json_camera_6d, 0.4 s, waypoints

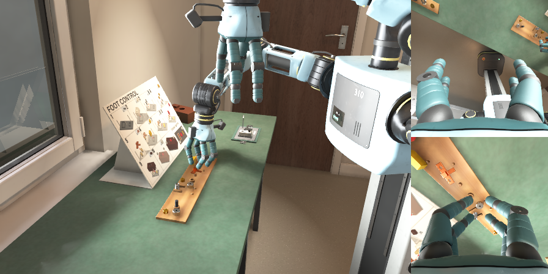R -19 79 1161, -10 94 33, 65 31 -69, 20, tips 19 -18 131, 19 18 131, -19 18 131, -19 -18 131. L 56 -94 643, -2 92 39, -16 -39 91, 112, tips 19 66 131, 19 -66 131, -19 -66 131, -19 66 131. Base. Camera 617, 2 -92 -39
{"right": {"position": [-0.019, 0.079, 1.161], "rotation": [0.754, -0.143, 0.641, 0.649, 0.310, -0.695], "gripper": 0.020, "thumb": [0.019, -0.018, 0.131], "index": [0.019, 0.018, 0.131], "middle": [-0.019, 0.018, 0.131], "ring": [-0.019, -0.018, 0.131]}, "left": {"position": [0.056, -0.094, 0.643], "rotation": [-0.987, 0.048, -0.155, -0.162, -0.388, 0.907], "gripper": 0.112, "thumb": [0.019, 0.066, 0.131], "index": [0.019, -0.066, 0.131], "middle": [-0.019, -0.066, 0.131], "ring": [-0.019, 0.066, 0.131]}, "base": [0.000, 0.000, 0.000]}

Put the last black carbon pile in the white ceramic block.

{"right": {"position": [-0.094, 0.152, 1.025], "rotation": [0.766, -0.073, 0.639, 0.625, 0.317, -0.713], "gripper": 0.020, "thumb": [0.019, -0.018, 0.131], "index": [0.019, 0.018, 0.131], "middle": [-0.019, 0.017, 0.131], "ring": [-0.019, -0.018, 0.131]}, "left": {"position": [0.056, -0.093, 0.642], "rotation": [-0.987, 0.048, -0.155, -0.162, -0.389, 0.907], "gripper": 0.112, "thumb": [0.019, 0.066, 0.131], "index": [0.019, -0.066, 0.131], "middle": [-0.019, -0.066, 0.131], "ring": [-0.019, 0.066, 0.131]}, "base": [0.000, 0.000, 0.000]}
